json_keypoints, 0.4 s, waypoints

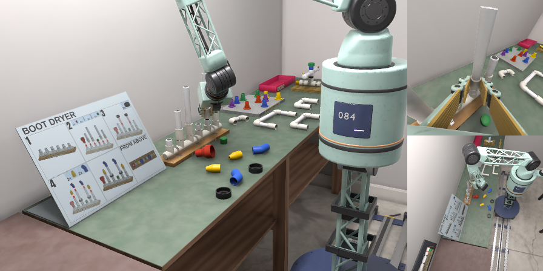R 71 -626 135, -57 -57 -58, -71 71 0, 30. Base. Camera 1495 327 650, -77 -53 -34, -55 83 -6
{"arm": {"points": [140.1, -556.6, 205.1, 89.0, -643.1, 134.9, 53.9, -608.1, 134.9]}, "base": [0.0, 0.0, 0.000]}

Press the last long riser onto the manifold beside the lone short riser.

{"arm": {"points": [139.0, -555.7, 195.3, 78.6, -632.5, 124.9, 64.2, -618.6, 124.9]}}
